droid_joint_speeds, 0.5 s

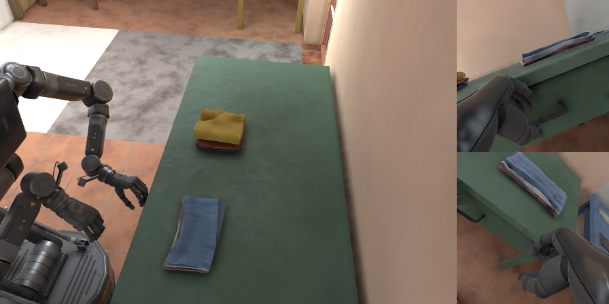R joints 50 43 -54 136 37 -104 68, 382 -148 875, -9 -1 -100, 100 0 -9, 34, tips 15 22 124, 21 72 125, 4 71 125, -12 72 121, -28 73 109. L joints 49 43 -101 110 -44 -59 127, 448 75 735, 52 -39 -76, -82 0 -57, 33, tips 15 -22 124, 21 -71 125, 4 -71 125, -13 -71 122, -27 -73 109. Torso joints 255. Base. Camera 871 -815 1878, -7 73 -68, 99 12 2

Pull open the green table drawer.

[0.00, 0.00, 0.00, 0.00, 0.00, 0.00, 0.00, 0.64, 0.000, 0.000, 0.000, 0.000, 0.000, 0.000, 0.000, 0.000, 0.000, 0.000, 0.000, 0.000, 0.000, 0.000, 0.000, -0.02, -0.07, 0.01, -0.12, -0.02, 0.04, 0.04, 0.65, 0.000, 0.000, 0.000, 0.000, 0.000, 0.000, 0.000, 0.000, 0.000, 0.000, 0.000, 0.000, 0.000, 0.000, 0.000, 0.000, 0.000, 0.000, 0.000]
